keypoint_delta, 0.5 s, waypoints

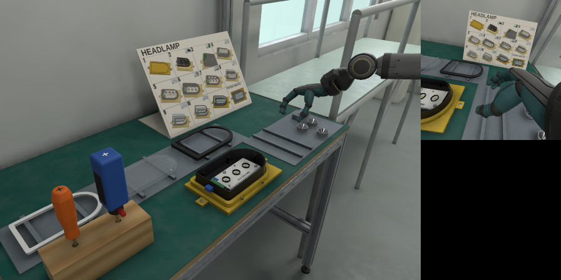R 233 380 790, -48 82 -31, -51 2 86, 50, tips 13 8 104, 20 70 105, 5 71 105. Base. Camera 507, 0 51 86, 100 -1 0

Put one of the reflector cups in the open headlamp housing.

R602550626516524529533521547t500500500i500500500m500500500 B500500500
